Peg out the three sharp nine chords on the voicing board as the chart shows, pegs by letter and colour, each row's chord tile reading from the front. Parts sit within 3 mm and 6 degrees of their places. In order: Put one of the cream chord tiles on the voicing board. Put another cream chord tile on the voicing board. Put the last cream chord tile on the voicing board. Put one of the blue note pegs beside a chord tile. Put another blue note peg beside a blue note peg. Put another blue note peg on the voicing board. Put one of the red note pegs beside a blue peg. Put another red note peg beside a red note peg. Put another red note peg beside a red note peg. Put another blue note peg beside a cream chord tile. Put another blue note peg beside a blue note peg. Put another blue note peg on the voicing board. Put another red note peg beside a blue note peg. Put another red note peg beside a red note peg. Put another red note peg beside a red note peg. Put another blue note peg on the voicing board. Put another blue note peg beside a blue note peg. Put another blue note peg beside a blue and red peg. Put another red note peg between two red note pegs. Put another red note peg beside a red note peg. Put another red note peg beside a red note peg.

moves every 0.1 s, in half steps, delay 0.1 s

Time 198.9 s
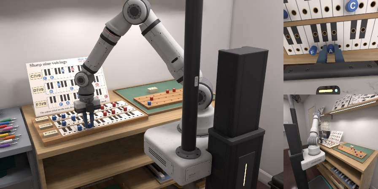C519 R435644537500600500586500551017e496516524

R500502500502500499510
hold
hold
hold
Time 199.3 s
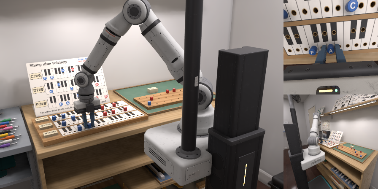C519 R435644537500600500586500551027e495516524

R500498500
R500492500
R500486500
R500476500
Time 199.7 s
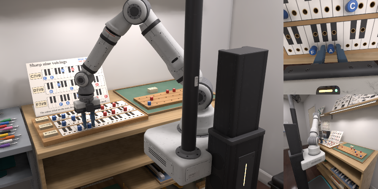C519 R435642537500600500586500551027e496515524

R501470502500500500504
R513464513
R528462527
R549470545
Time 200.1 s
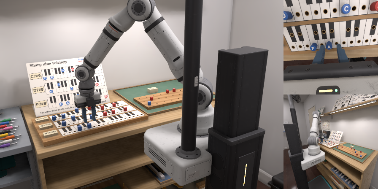C519 R438635540500600500586500551031e502511524

R564482561
R571492569500502500500
R574496570
R574500570
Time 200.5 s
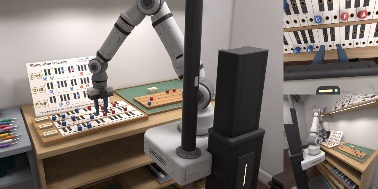C519 R451633552500600500587500550031e510508528

R574500572500502500500
R574500572
R574498572
R576500570
